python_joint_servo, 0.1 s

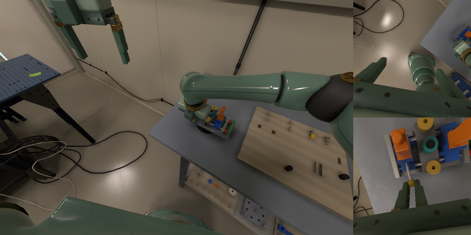R joints 98 7 -103 88 106 -96 136, 502 5 78, 19 -8 -98, -38 -92 0, 12. L joints 145 50 -112 104 162 -120 92, 444 259 358, 0 0 -100, 0 -100 0, 110. Torso joints 284. Base. Camera 162 15 513, 61 12 -78, 19 -98 0
right.servo_j([1.708, 0.123, -1.794, 1.542, 1.850, -1.680, 2.368])
right.gripper.move(0.012)
left.servo_j([2.530, 0.868, -1.946, 1.813, 2.823, -2.101, 1.601])
left.gripper.move(0.110)
torso.move(0.284)
base.move(0.000, 0.000, 0.000)

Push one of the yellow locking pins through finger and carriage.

right.servo_j([1.706, 0.125, -1.791, 1.528, 1.849, -1.679, 2.352])
right.gripper.move(0.000)
